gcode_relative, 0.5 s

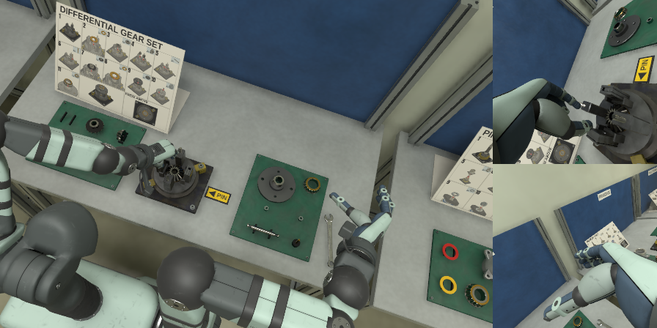R 384 -427 1379, 83 44 -35, 47 -88 0, 81, tips 13 -10 103, 18 89 104, 3 90 105, -11 90 102. L 468 16 1029, 18 1 -98, -85 51 -15, 14, tips 12 -21 105, 13 -58 105, 5 -37 62, -8 -34 56. Base. Camera 33 -221 2039, 45 2 -89, 31 -94 13

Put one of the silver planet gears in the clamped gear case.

T1 G91 G1 X0.0 Y-0.2 Z-0.1
T2 G91 G1 X-3.0 Y30.7 Z1.4 A2.0 B0.8 C4.4 S26.1
T2 M100 (thumb) 0.3 9.9 0.1
T2 M100 (index) -0.5 -9.5 0.0
